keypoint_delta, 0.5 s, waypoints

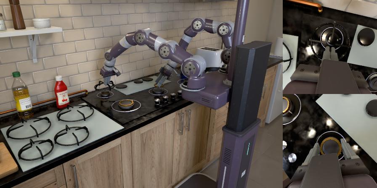R 113 539 1524, -57 82 -5, -9 0 100, 71. L -249 501 1435, -24 93 28, 76 0 65, 6. Base. Camera 1523, -1 38 93, 100 2 0

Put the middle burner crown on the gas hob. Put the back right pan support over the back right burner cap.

R500500500499499510501499490 L498513520493499498502499506 B500500500
